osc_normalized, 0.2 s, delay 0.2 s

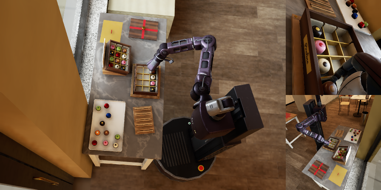R 240 -449 853, -9 -5 -99, 86 50 -10, 15, tips 12 20 104, 13 59 105, 5 37 57, -8 34 52, -18 34 47. Base. Camera 610 319 2683, -14 -32 -94, -98 20 8

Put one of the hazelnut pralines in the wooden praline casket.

[0.014, 0.023, 0.126, 0.000, 0.000, 0.000, 0.43, 0.002, -0.009, -0.002, 0.000, 0.000, 0.000, 0.000, 0.000, 0.000, 0.000, 0.000, 0.000, 0.000, 0.000, 0.000, 0.000, 0.000, 0.000]
